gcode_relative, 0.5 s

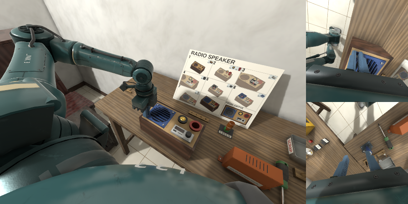R 334 -435 1063, 1 0 -100, 36 93 1, 49. L 341 275 916, 1 0 -100, 99 14 1, 7. Base. Head 37 45. Camera 94 49 1321, 56 43 -71, 61 -80 0

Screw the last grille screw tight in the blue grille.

T2 G91 G1 X-3.6 Y-1.0 Z0.0 A-0.2 B0.2 C36.7 S22.2
